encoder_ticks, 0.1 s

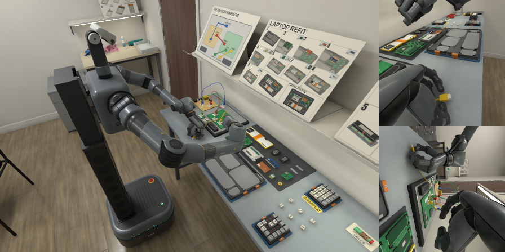R joints 24 75 -43 82 -23 50 27, 604 -300 116, 71 30 -64, -24 95 19, 6, tips 17 31 107, 25 62 109, 6 44 75, -13 40 67. L joints 51 29 -75 102 61 -42 40, 429 -156 0, -43 -27 -86, -65 76 9, 10, tips 17 -28 107, 26 -65 109, 6 -44 75, -13 -40 67. Torso joints 629. Base. Camera -11 -1042 877, 33 71 -62, 89 -46 -6
2316,2905,1563,2976,1781,2620,2358,6,17,31,107,25,62,109,6,44,75,-13,40,67,2632,2384,1194,3208,2745,1565,2509,10,17,-28,107,26,-65,109,6,-44,75,-13,-40,67,629,0,0,2048

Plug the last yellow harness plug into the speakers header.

2318,2904,1562,2974,1781,2621,2359,5,17,31,107,25,62,109,6,44,75,-13,40,67,2631,2382,1193,3203,2748,1566,2505,10,17,-27,108,25,-64,109,6,-44,75,-13,-40,67,629,0,0,2048
